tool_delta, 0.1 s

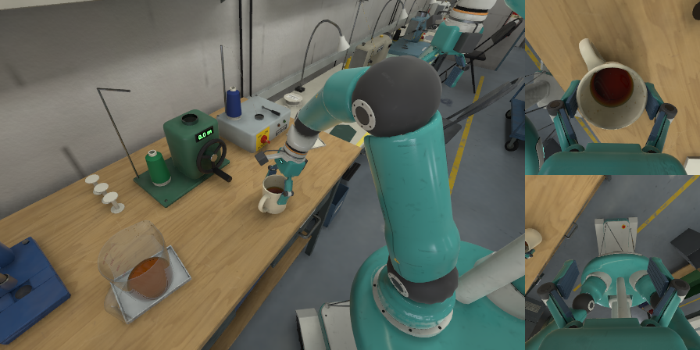R 430 238 584, 0 100 0, 99 0 11, 96. L 59 521 470, -29 95 -11, -36 0 93, 83. Camera 589, 3 70 72, 100 -4 0

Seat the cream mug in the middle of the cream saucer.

L500500500500500500466
